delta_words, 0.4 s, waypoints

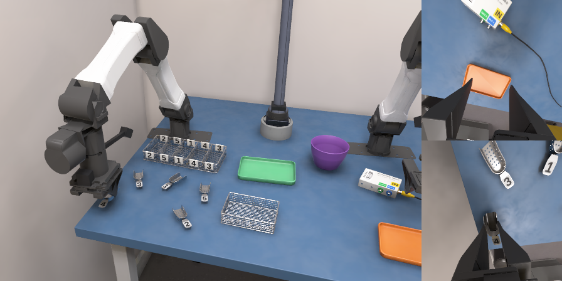R -234 545 699, 0 100 1, 98 0 -21, 23. L 448 471 612, 0 100 1, 98 1 -18, 75. Camera 580, 0 50 86, 100 -1 0

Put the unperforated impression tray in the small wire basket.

R right 66 up 33 near 14 tipnear 1 ccw 18 tipleft 1 close 10 L right 0
